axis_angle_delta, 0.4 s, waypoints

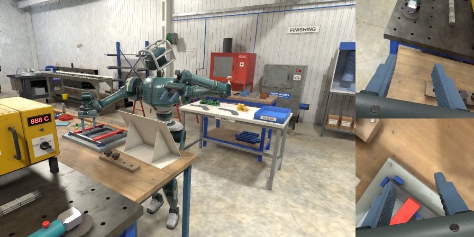R 511 -270 151, 22 17 -96, 61 -80 0, 54. L 536 289 396, 83 -17 -53, -19 -98 1, 49. Base. Camera 1528 740 619, -89 -35 -28, -37 93 2

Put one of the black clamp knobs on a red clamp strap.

right position: -0.1 0.1 0.1; rotation: -0.31 -0.95 -0.09 0.1
left position: -0.1 0.1 0.0; rotation: -0.67 -0.69 0.26 0.1
base: 1.0 -0.7 1.7
